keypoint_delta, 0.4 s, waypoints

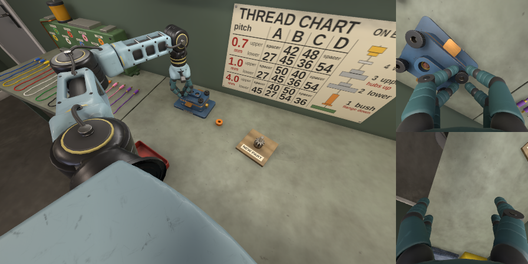R 406 245 -36, -1 100 -1, -3 1 100, 112, tips 19 -66 131, 19 66 131, -19 66 131, -19 -66 131. L -75 426 559, 0 100 0, -97 0 -24, 11, tips 19 13 131, 19 -13 131, -19 -13 131, -19 13 131. Base. Head 47 52. Camera 513, 0 79 61, 100 0 0

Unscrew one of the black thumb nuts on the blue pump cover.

R501501500i500500500m500500500r500500500 L499498501515500527489499472t500500500i500500500m500500500r500500500 B500500500
